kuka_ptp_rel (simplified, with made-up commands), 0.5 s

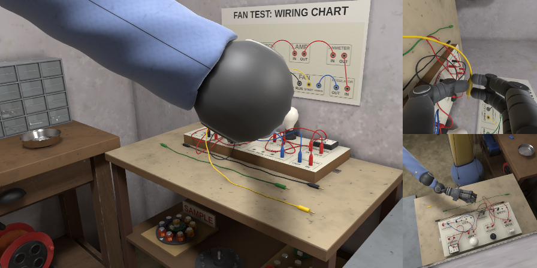R joints 31 57 -58 91 -5 21 54, 856 -275 166, 61 76 -20, 13 15 98, 3, tips 0 -14 159, 15 11 160, -15 12 160. Torso joints 919. Base. Camera -93 -909 496, 75 58 -32, 60 -80 -4

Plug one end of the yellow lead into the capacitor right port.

PTP_REL {A1 -9.72, A2 -5.27, A3 12.21, A4 -2.28, A5 4.41, A6 -1.69, A7 31.78}
GRIP(0.3)
SET_thumb({thumb_x 0.0, thumb_y 3.4, thumb_z -2.7})
SET_index({index_x 0.0, index_y -2.0, index_z -1.6})
SET_middle({middle_x 0.0, middle_y -3.0, middle_z -2.5})
